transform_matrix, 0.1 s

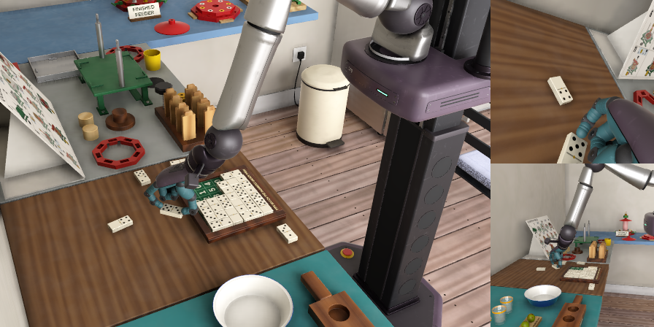R 605 -20 44, 1 1 -100, 71 -71 0, 29, tips 16 17 107, 16 77 108, 6 45 64, -10 41 57, -21 41 52. Base. Camera 910 896 869, -38 -72 -58, -89 45 3
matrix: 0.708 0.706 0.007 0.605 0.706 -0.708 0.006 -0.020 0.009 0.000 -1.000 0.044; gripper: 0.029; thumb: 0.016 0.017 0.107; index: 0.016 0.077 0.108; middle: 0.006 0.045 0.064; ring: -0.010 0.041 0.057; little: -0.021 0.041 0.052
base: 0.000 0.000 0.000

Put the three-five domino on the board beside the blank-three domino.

matrix: 0.946 0.324 -0.001 0.532 0.324 -0.946 0.002 -0.054 0.000 -0.002 -1.000 0.044; gripper: 0.014; thumb: 0.016 0.023 0.106; index: 0.017 0.070 0.106; middle: 0.006 0.045 0.063; ring: -0.010 0.043 0.056; little: -0.021 0.042 0.051
